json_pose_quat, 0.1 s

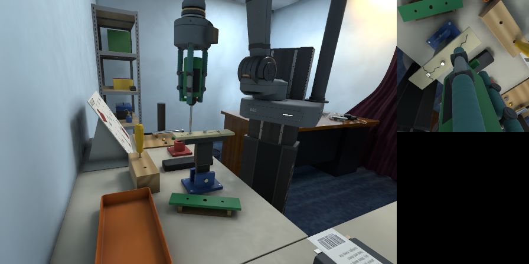R 461 -108 1105, 0 0 -100, 88 -47 0, 48. Base. Camera 908 242 1169, -78 -55 -28, -59 81 5
{"arm": {"position": [0.461, -0.108, 1.105], "rotation": [0.001, -0.856, -0.517, -0.001], "gripper": 0.048}, "base": [0.000, 0.000, 0.000]}

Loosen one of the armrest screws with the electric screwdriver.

{"arm": {"position": [0.461, -0.108, 1.095], "rotation": [0.004, -0.856, -0.517, -0.001], "gripper": 0.039}}
